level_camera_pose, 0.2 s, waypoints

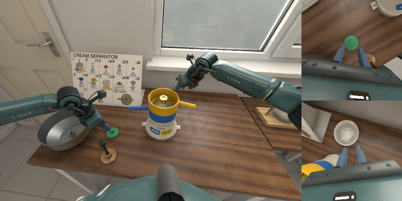R 153 374 514, -22 85 47, 91 1 42, 26. L -202 449 331, 25 94 21, 62 1 -78, 38. Base. Camera 532, 0 67 74, 100 0 0
R538593378478585547591501542026 L449612333525594521562501422038 B500500500

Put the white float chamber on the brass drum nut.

R539604387485585551596500528026
